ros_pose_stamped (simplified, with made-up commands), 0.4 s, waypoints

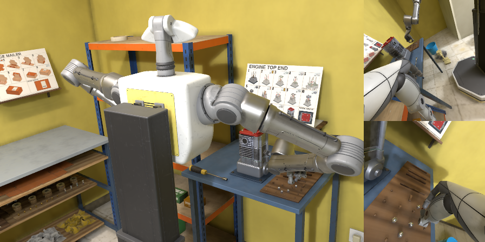R 516 -283 47, 4 1 -100, 97 -24 4, 0, tips 18 42 123, 19 63 124, 7 48 70, -11 46 63. L 311 359 117, 0 0 -100, -30 95 0, 74, tips 9 10 133, 16 -112 134, 6 -47 81, -11 -43 72. Base. Camera -827 -788 817, 73 61 -31, 62 -78 -8
right_pose: {position: {x: 0.5156, y: -0.2830, z: 0.0468}, orientation: {x: 0.787, y: 0.616, z: 0.020, w: 0.007}}
right_gripper: {position: 0.0000}
right_thumb: {thumb_x: 0.0183, thumb_y: 0.0425, thumb_z: 0.1227}
right_index: {index_x: 0.0186, index_y: 0.0630, index_z: 0.1244}
right_middle: {middle_x: 0.0067, middle_y: 0.0481, middle_z: 0.0704}
right_ring: {ring_x: -0.0112, ring_y: 0.0458, ring_z: 0.0629}
left_pose: {position: {x: 0.3110, y: 0.3586, z: 0.1168}, orientation: {x: -0.152, y: 0.988, z: 0.002, w: 0.001}}
left_gripper: {position: 0.0736}
left_thumb: {thumb_x: 0.0087, thumb_y: 0.0102, thumb_z: 0.1330}
left_index: {index_x: 0.0164, index_y: -0.1125, index_z: 0.1342}
left_middle: {middle_x: 0.0062, middle_y: -0.0468, middle_z: 0.0807}
left_ring: {ring_x: -0.0107, ring_y: -0.0434, ring_z: 0.0719}
base: {forward: 0.0000, left: 0.0000, turn_left: 0.000}

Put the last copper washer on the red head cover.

right_pose: {position: {x: 0.5277, y: -0.2133, z: 0.1864}, orientation: {x: 0.677, y: 0.736, z: 0.019, w: 0.001}}
right_thumb: {thumb_x: 0.0183, thumb_y: 0.0465, thumb_z: 0.1207}
right_index: {index_x: 0.0191, index_y: 0.0589, index_z: 0.1226}
right_middle: {middle_x: 0.0066, middle_y: 0.0479, middle_z: 0.0717}
right_ring: {ring_x: -0.0112, ring_y: 0.0447, ring_z: 0.0643}
left_pose: {position: {x: 0.3111, y: 0.3587, z: 0.1167}, orientation: {x: -0.152, y: 0.988, z: 0.002, w: 0.001}}
left_gripper: {position: 0.0733}
left_thumb: {thumb_x: 0.0088, thumb_y: 0.0104, thumb_z: 0.1333}
left_index: {index_x: 0.0166, index_y: -0.1126, index_z: 0.1342}
left_ring: {ring_x: -0.0107, ring_y: -0.0434, ring_z: 0.0718}
base: {forward: -0.0001, left: 0.0000, turn_left: 0.000}
